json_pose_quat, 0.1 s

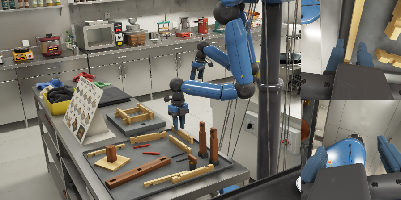R 324 -302 161, 24 -8 -97, -32 -95 0, 94. L 316 237 51, 0 0 -100, 72 69 0, 27. Base. Camera -71 1766 719, 31 -90 -31, -95 -30 -7
{"right": {"position": [0.324, -0.302, 0.161], "rotation": [0.020, 0.978, -0.161, 0.128], "gripper": 0.094}, "left": {"position": [0.316, 0.237, 0.051], "rotation": [0.000, 0.393, 0.919, -0.001], "gripper": 0.027}, "base": [0.000, 0.000, 0.000]}

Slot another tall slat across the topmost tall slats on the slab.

{"right": {"position": [0.325, -0.302, 0.160]}, "left": {"position": [0.316, 0.236, 0.036], "rotation": [0.001, 0.394, 0.919, -0.001]}}
